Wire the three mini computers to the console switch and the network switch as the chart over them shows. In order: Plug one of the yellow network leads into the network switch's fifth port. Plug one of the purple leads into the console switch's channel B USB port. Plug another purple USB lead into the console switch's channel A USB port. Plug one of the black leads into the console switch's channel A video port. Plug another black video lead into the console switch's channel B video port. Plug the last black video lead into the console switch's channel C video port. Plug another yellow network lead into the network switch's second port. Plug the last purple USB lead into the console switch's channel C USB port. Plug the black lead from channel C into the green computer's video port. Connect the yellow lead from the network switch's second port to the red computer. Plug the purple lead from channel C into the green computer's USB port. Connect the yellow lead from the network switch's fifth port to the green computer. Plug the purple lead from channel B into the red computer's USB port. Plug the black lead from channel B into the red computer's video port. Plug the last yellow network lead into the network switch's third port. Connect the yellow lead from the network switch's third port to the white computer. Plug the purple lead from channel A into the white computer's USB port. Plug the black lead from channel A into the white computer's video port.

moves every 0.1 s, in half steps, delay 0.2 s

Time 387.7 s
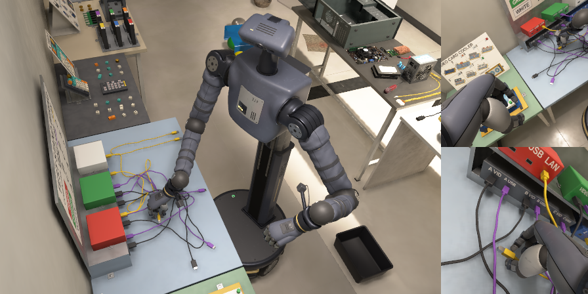C547 R447852466501600492403499477004t515534625i515561626m506543574r490540566l478539559e484803556 L555782406495598519597500525013t515473624i515433626m507456574r490459566l479461560e627782444

Rt501507498i502490497
Rt502520492i504478491m500500497r500500498l501500498
Rt504531485i506468483r500500497
Rt504534482i506466481m500500497l501500497
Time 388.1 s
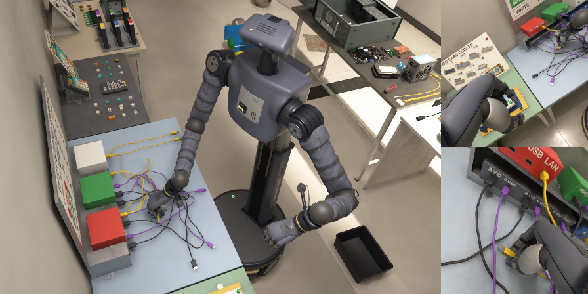C547 R447852466501600492403499477000t515536625i516558627m506543574r490540566l478539559e484803556 L555782406495598519597500525013t515473624i515433626m507456574r490459566l479461560e627782444

R502502500t505534483i505466481m500500497r500500497
R502494502500500498500m500500497r500500497l501500498
R500484502t507533484m500500497l501501498
R498478502t508533484m500500497r500500497l500500498
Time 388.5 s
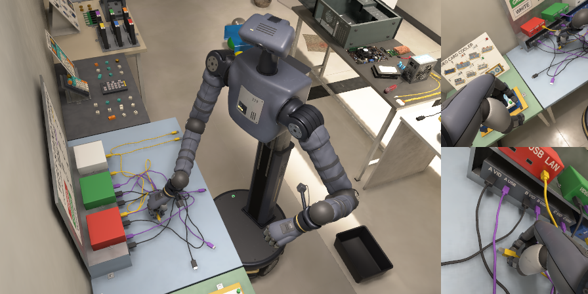C547 R448852466501600493403500477000t513537624i517557626m506543571r490540563l479539556e484803556 L555782405495598519597500525013t515473624i515433626m507456574r490459566l479461560e627782444

R500472500
R500470500m500500497r500501497l500500498
R500478500
Rt508533484i506466482m500500497r500501498l500501498
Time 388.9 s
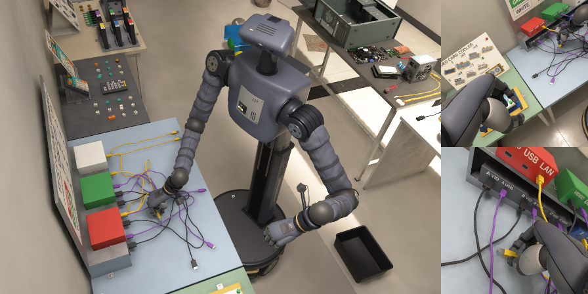C547 R448848467502600492403500477000t513537624i517557626m506543567r490540560l479540554e484803557 L555782405495598519597500525013t515473624i515433626m507456574r490459566l479461560e627782444

hold
Rt509533484m500501498r500501498l500501499
R500498500t509531486i506469484l500501499
R500482500t508527488i505472487m500501499r499501499
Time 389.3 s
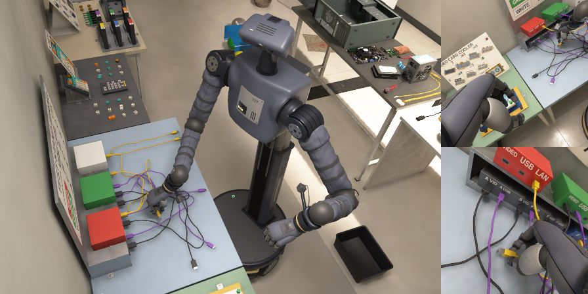C547 R448845467502600492403500477000t513537624i516557626m506544564r490541557l478541552e484802557 L555782405495598519597500525013t515473624i515433626m507456574r490459566l479461560e627782444

R498464502500502498500t507524490i504475489r499501499
R494454510502510490500t506522491i504478490e476490495
R493456520503520480500t505521492i504479491e466484491
R487464531505528470500t504520493r500501500e464482494
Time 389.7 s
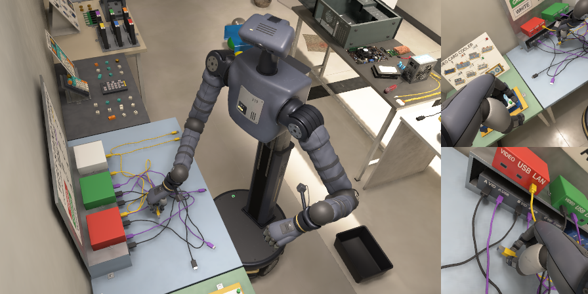C547 R447840467503600492402502479000t516537624i516557626m506545563r490542556l478542551e482802556 L555782405495598519597500525013t515473624i515433626m507456574r490459566l479461560e627782444

R486474539502536462500t503519493i503480492e456480502
R484478543500540458500t502518493i503481493e447476514
R484480547496540458500e457482520
R482480549492542456500e483496523
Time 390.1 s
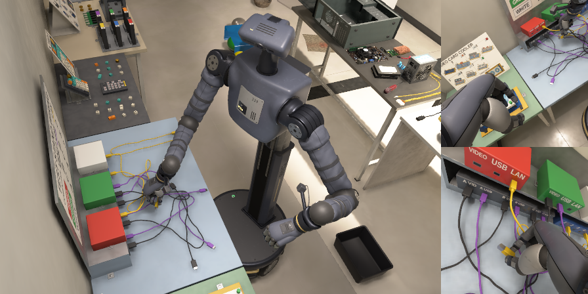C547 R446833474525596490403525501000t517536625i518557626m506545563r490543556l478542551e472797557 L555783405495598519597500525013t515473624i515433626m507456574r490459566l479461560e627782444

R482482549490542456500
R482484547486540459500t502517494i503482493
R482488547482540461500
R482490547480540463500
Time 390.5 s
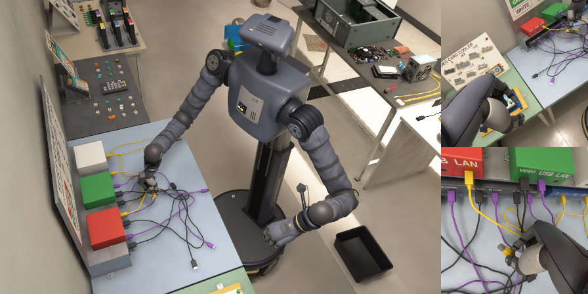C547 R443828484548583473420554526000t517537624i516558626m506545563r490543556l478542551e471798562 L555782405495598519597500525013t515473624i515433626m507456574r490459566l479461560e627782444

R480492547476540465500
R480494547473540467500
R480496545471540469500
R478498543469540471500e534514545
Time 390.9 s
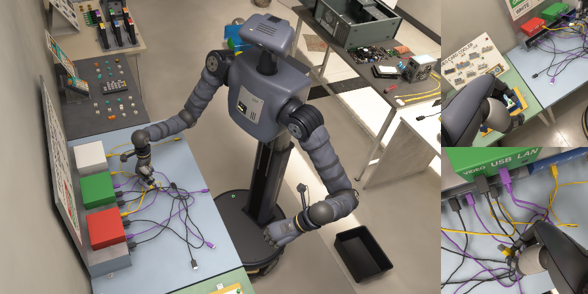C547 R440825491556565448445576535000t517536624i516558626m506545563r490543556l478542551e476801567 L555782405495598519597500525013t515473624i515433626m507456574r490459566l479461560e627782444

R478500543467540475500e534510553
R476502543463540478500e548514542
R478504541461540482500e554514540
R480504537463538486500e552510542
